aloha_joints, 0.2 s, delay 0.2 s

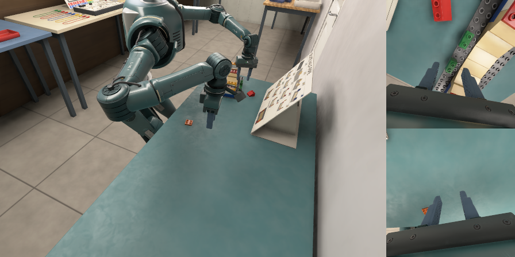R joints 121 106 -111 130 -91 102 42, 269 -422 151, 0 0 -100, -28 -96 0, 38. L joints 87 26 -99 85 -92 79 -32, 503 100 52, 0 0 -100, -100 3 0, 47. Torso joints 322. Base. Camera 171 -1013 632, 5 75 -66, 100 -1 5
[1.516, 0.445, -1.736, 1.484, -1.608, 1.378, -0.553, 0.43, 2.113, 1.852, -1.937, 2.276, -1.580, 1.782, 0.731, 0.35, 0.322, 0.000, 0.000, 0.000]

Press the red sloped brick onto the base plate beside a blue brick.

[1.514, 0.419, -1.724, 1.458, -1.606, 1.390, -0.238, 0.45, 2.113, 1.852, -1.937, 2.276, -1.580, 1.782, 0.731, 0.35, 0.322, 0.000, 0.000, 0.000]
